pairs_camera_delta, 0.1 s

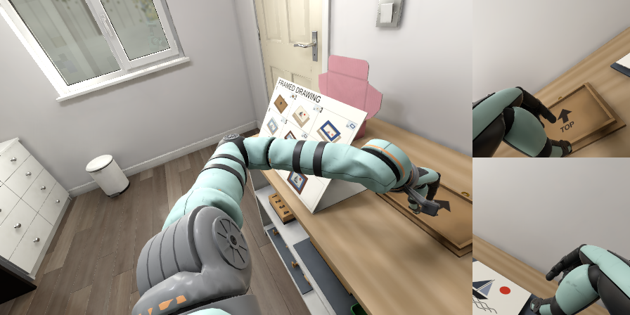R 619 360 -41, 42 28 86, 72 -68 -13, 19, tips 13 17 105, 13 60 105, 5 37 62. L 397 95 455, 44 76 48, -79 58 -19, 19, tips 13 -17 105, 12 -60 106, 5 -36 62. Base. Head 72 31. Camera 1289, -23 -79 -57

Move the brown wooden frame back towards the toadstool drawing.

R: position x=+0 y=+0 z=+0 grip=-1 thumb thumb_x=+0 thumb_y=+1 thumb_z=+0 index index_x=+0 index_y=-1 index_z=+0 middle middle_x=+1 middle_y=+0 middle_z=+0 | L: position x=+6 y=+3 z=+21 rotation rx=+6.4 ry=-2.0 rz=+1.1 grip=-2 thumb thumb_x=+0 thumb_y=-2 thumb_z=+0 index index_x=+0 index_y=+0 index_z=+0 middle middle_x=+0 middle_y=+0 middle_z=+1 | base forward=+0 left=+0 turn_left=+0.0
